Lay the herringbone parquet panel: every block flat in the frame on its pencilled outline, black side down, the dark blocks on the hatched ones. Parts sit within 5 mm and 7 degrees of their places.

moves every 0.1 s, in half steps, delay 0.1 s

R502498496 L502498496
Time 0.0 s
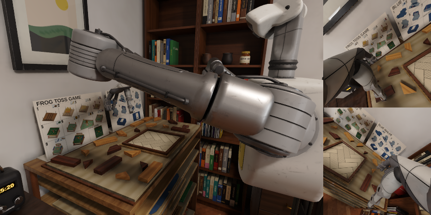C513 R556544527500600500410500544103t509490633i525612635m507613635r489613631e652542507 L454548450500600500590500456104t509510633i525388635m506387635r489387631e463494351

R502492496 L502492496
R500478498e498480502 L500478498e500484504
R500460498e498460500 L500462498e500466504
R502450496e500450500 L502452496e500456504
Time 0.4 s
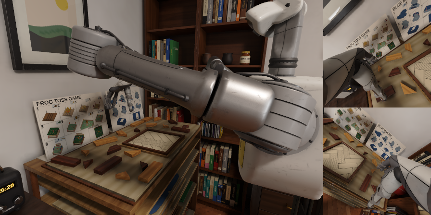C513 R556541527500600500410500544103t509490633i525612635m507613635r489613631e652540508 L453545450500600500590500456104t509510633i525388635m506387635r489387631e463492351

R504448494e498450502 L502448494e502456504
R502450496e496454502 L502450496e502458504
R500458498e498458500 L500460498e500462506
R500476498e502470498 L500476498e498474506
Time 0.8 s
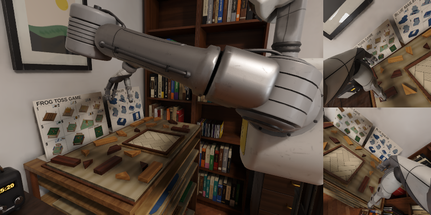C513 R556529527500600500410500544103t509490633i525612635m507613635r489613631e652527508 L454534450500600500590500456104t509510633i525388635m506387635r489387631e463480351

hold
hold
hold
hold
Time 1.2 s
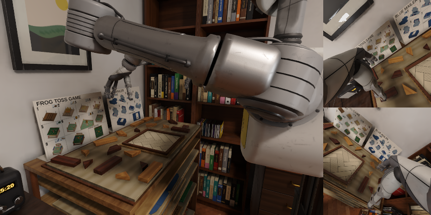C513 R556529527500600499410500544103t509490633i525612635m507613635r489613631e652526507 L454533450500600499590500456104t509510633i525388635m506387635r489387631e463479351

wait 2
Lr500509501
Lr499540495
Li501500500r500566467
Lr500555446
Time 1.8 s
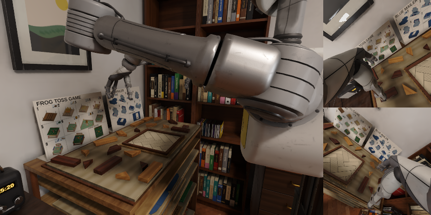C513 R556529527500600500410500544103t509490633i525612635m507613635r489613631e652526507 L454533450500600500590500456104t509510633i525388635m506387635r487430624e463478351

Lr502527452
Lr501505475
Lr501500491
Lr500499495
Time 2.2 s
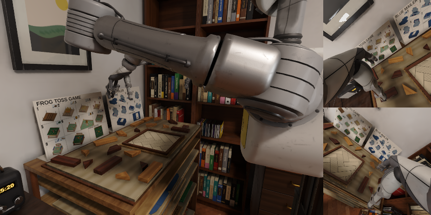C513 R556529527500600500410500544103t509490633i525612635m507613635r489613631e652526507 L454533450500600500590500456104t509510633i526388635m506387635r489457575e463478351

hold
L506500498504498496500r500500498
L514500500510496490500e500500498
L522502500514492484500e500496492
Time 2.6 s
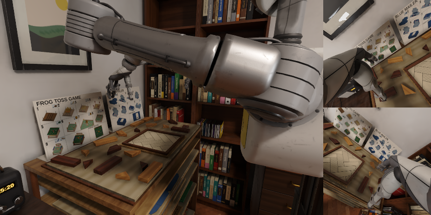C513 R556529527500600500410500544103t509490633i525612635m507613635r489613631e652526507 L454533450502600502590499457104t509510633i526388635m506387635r489456572e463479351

R502496496 L530502502520488478500e498496488
L540500503524484470500e496496484
L546498503527478460500e496494480
L552492503531470452500e494496472
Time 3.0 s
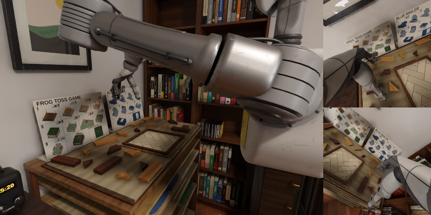C513 R556528527500600500410500544103t509490633i525612635m507613635r489613631e652526507 L462534452520596518593487465104t509510633i526388635m506387635r489457571e462477348

L556486503535464444500e494496468
L558478501535456434500e493494462
L554468499535448424500e493494458
L546456499533440414500e493494454
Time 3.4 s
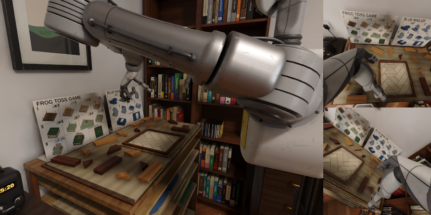C513 R556529527500600499410500544103t509490633i525612635m507613635r489613631e652526507 L476530455548572550587452485104t509510633i526388635m506387635r489457571e461475340

L532448498531434406500e495494452
L514442494529426398500e495496448
L494438490525418390500e497494444
L472440484522414384500e497498442
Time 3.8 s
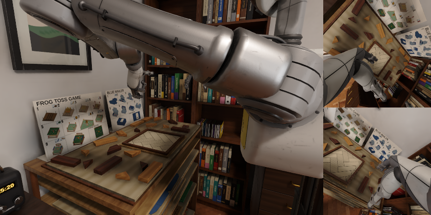C513 R556528527500600499410500544103t509490633i525612635m507613635r489613631e652526507 L480515456539514591525403505104t509510633i526388635m506387635r489457571e460471326

L448446475520408378500e499500440
L424460465516406374500e501500438
L407476453516404372500
L397494439518400370500
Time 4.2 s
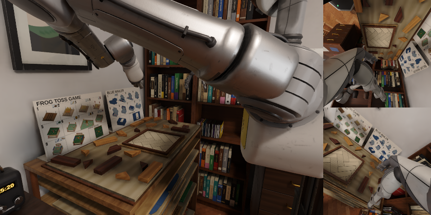C513 R556529527500600499410500544103t509490633i525612635m507613635r489613631e652526507 L462505450469497595440423479104t509510633i526388635m506387635r489457571e461470313

L391512423520398372500
L391530409522398376500
L395546395524398382500
L406560385525398390500e513504444
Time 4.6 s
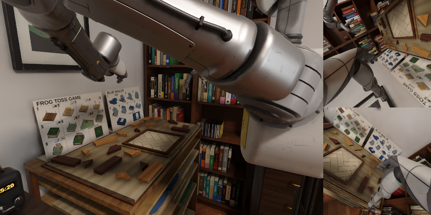C513 R556528527500600499410500544103t509490633i525612635m507613635r489613631e652526507 L436513430426541553441497420104t509510633i526388635m506387635r489457571e464470299

L420572377525398398500e515500448
L436576373525398408500e517496452
L452578371523400418500e515502456
L468576372521406428500e517498460
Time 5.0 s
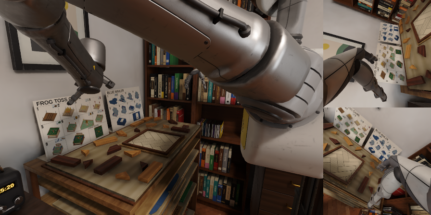C513 R556528527500600499410500544103t509490633i525612635m507613635r489613631e652526507 L422531402448584514523529407104t509510633i526388635m506387635r489457571e467470288

L482574378517412440500e516498466
L492566388513418450500e514500472
L501558400509428458500e512500478
L507550412506438466500e510500482
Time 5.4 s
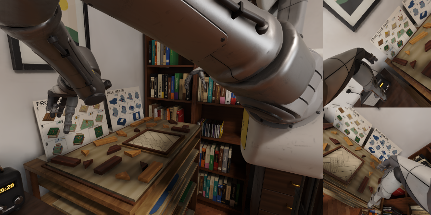C513 R556529527500600500410500544103t509490633i525612635m507613635r489613631e652526507 L421545380478597503576519438104t509510633i526388635m506387635r489457571e470470281

L511540428502450474500e506502486
L511530444502462482500e504500492
L509518462500474488500
L506508478500486494500
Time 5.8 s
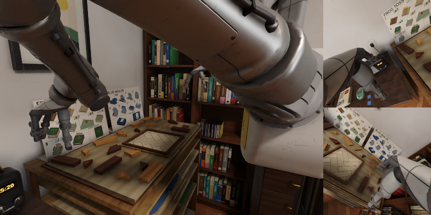C513 R556528527500600500410500544103t509490633i525612635m507613635r489613631e652526507 L424554365496600501595504470104t509510633i526388635m506387635r489457571e472470276

hold
hold
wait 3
L502498496
hold
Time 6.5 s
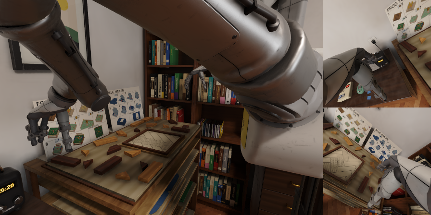C513 R556528527500600500410500544103t509490633i525612635m507613635r489613631e652526507 L424554365497600501596504472104t509510633i526388635m506387635r489457571e473471276

hold
L502498498
hold
Rr500489501
Rr499455493
Ri501500500r499437468
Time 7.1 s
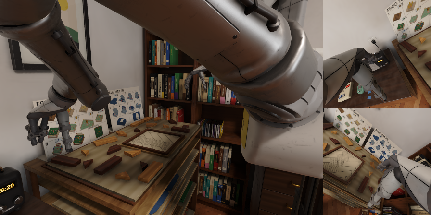C513 R556528527500600500410500544103t509490633i525612635m507613635r488596632e652526507 L424554364496600501596504472104t509510633i526388635m506387635r489457571e473471276

Rr500447443
Rr500476450
hold
Rr501500492
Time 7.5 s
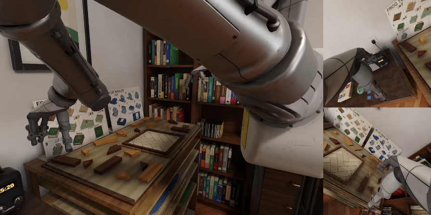C513 R556528527500600500410500544103t509490633i526612635m507613635r488543576e652526507 L424554364496600501596504472104t509510633i526388635m506387635r489457571e473471276

hold
Rr501500499
R496500498
R490506496498500502500
R482510496494500504500e486510506
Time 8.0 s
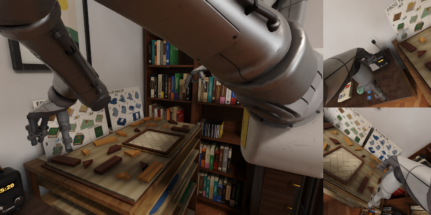C513 R555529527500600499410500544103t509490633i526612635m507613635r489543572e652526508 L424554364496600501596504472104t509510633i526388635m506387635r489457571e473471276

R474514496492500506500e478516508
R464518496492500506500e474516510
R456522495490502508500e472516510
R448528493488502508500e466516512
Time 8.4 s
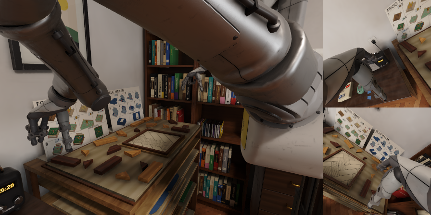C513 R548533526496600493410500544103t509490633i526612635m507613635r489543572e647530510 L424554365496600501596504472104t509510633i526388635m506387635r489457571e473471276

R440530489488500510500e460522513
R430532483486498510500e452522515
R422534479486498510500e448524515
R414536473486498510500
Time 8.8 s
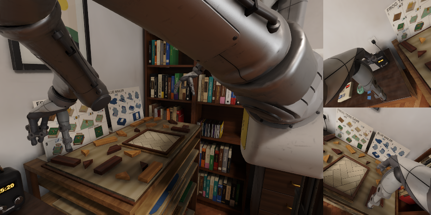C513 R534540524490598483410499544103t509490633i526612635m507613635r489543572e637534513 L424554364496600501596504472104t509510633i526388635m506387635r489457571e473471276

R408538465484498510500
R401538457484498510500e428518515
R395538449484496508500e424512515
R393538441486494508500e418508513
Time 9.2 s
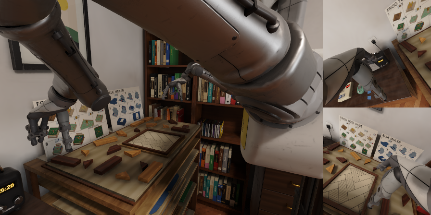C513 R515547517486595473410499543103t509490633i526612635m507613635r489543572e627537515 L424554365496600501596504472104t509510633i526388635m506387635r489457571e473471276

R391536435488494506500e414506511
R393536427490492506500e412498509
R395534421492492506500e406494505
R401534417494492504500e406486503
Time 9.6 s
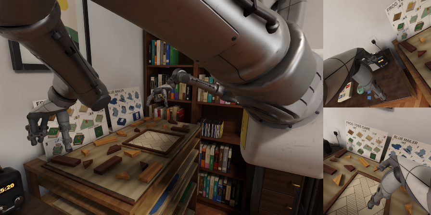C513 R492556504485592463407500538103t509490633i526612635m507613635r489543572e608537518 L424554364496600501596504472104t509510633i526388635m506387635r489457571e473471276

R407534413498490502500e406476501
R415534415500490502500e406468497
R423532419502490502500e410464493
R433532425506490500500e416456491
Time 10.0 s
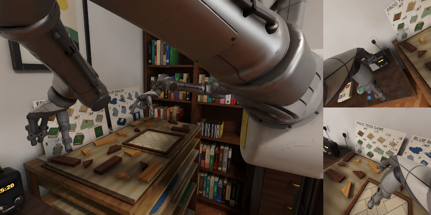C513 R469565484488591460405500530103t509490633i526612635m507613635r489543572e584529518 L424554364496600501596504472104t509510633i526388635m506387635r489457571e473471276

R443532433508490500500e416450487
R451528443510490500500e424444485
R459526453512490500500e426442481
R466524466514490500500e432436479
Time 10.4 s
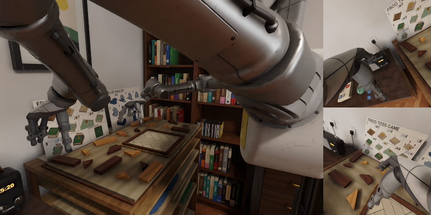C513 R457572470492593465402500522103t509490633i526612635m507613635r489543572e567517515 L424554364496600501596504472104t509510633i526388635m506387635r489457571e473471276

R472522478516492500500e440434477
R478516492518494500500e446434475
R484512502518494500500e454436475
R488508512518494500500e458440473
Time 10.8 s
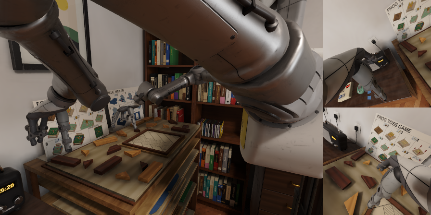C513 R450577467495597476401499516103t509490633i526612635m507613635r489543572e556502510 L424554364496600501596504472104t509510633i526388635m506387635r489457571e473470276

R490502518516496500500e464442472
R492494524516496500500e468442472
R494492530516496500500e474448474
R496492530514498500500e478456476
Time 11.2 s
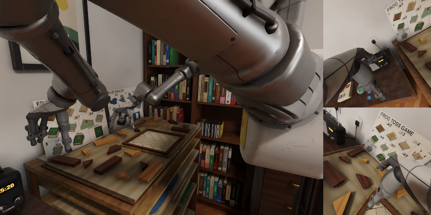C513 R448578471496599487401498513103t509490633i526612635m507613635r489543572e552493507 L424554364497600501596504472104t509510633i526388635m506387635r489457571e473471276

R498490530512498500500e482460478
R500488528512500500500e484466480
R500488524510500500500e486472482
R500490516508500500500e488480484
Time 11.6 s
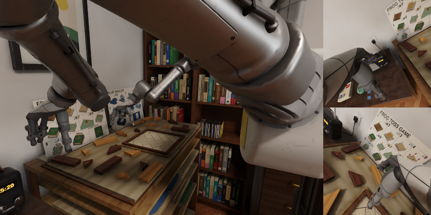C513 R447576479496600496401497511103t509490633i526612635m507613635r489543572e549483503 L424554364497600501596504472104t509510633i526388635m506387635r489457571e473470276

R502492512
R504496508502500500500
hold
R502498500
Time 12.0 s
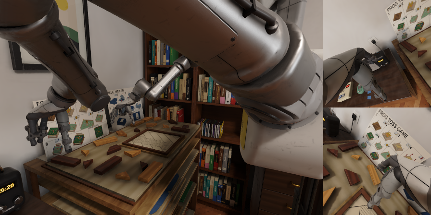C513 R447575482496600500401496511103t509490633i526612635m507613635r489543572e549480501 L424554364497600501596504472104t509510633i526388635m506387635r489457571e473471276

hold
hold
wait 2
R506498500
R506496498
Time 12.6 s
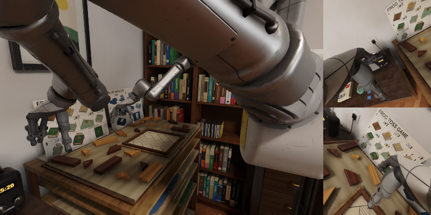C513 R447575482496600500401496511103t509490633i526612635m507613635r489543572e549480501 L424554364497600501596504472104t509510633i526388635m506387635r489457571e473471276

hold
R504498500
hold
hold
B502496498
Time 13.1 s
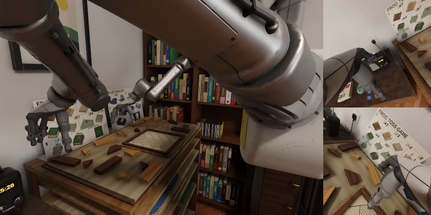C513 R447575482496600500401496511103t509490633i526612635m507613635r489543572e549480502 L424554364497600501596504472104t509510633i526388635m506387635r489457571e473471276

B507488492
B514477485
L504498512498500500500 B521467479
B526458474
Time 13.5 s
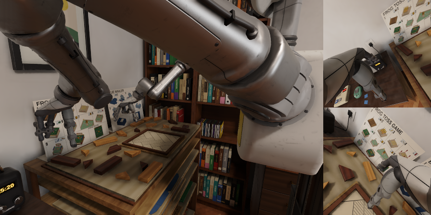C513 R451574497496600501401496515103t509490633i526612635m507613635r489543572e554480514 L423554380497600502595504468104t509510633i526388635m506387635r489457571e468471292

L502498508 B529452469
B531448466
B532445465
R504494494 B532445466
